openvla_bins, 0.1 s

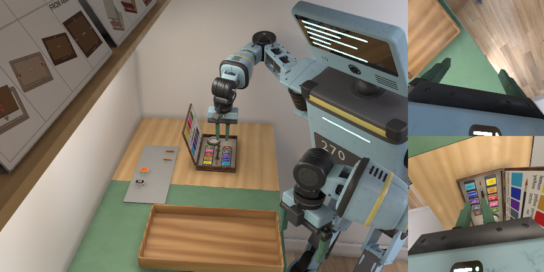R 71 4 1580, 0 85 53, -99 -6 9, 23. L 229 248 964, -1 86 51, 56 43 -71, 110. Base. Camera 949, 1 -86 -51

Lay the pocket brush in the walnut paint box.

127 124 122 128 128 128 146 128 128 128 128 128 128 255 128 128 128
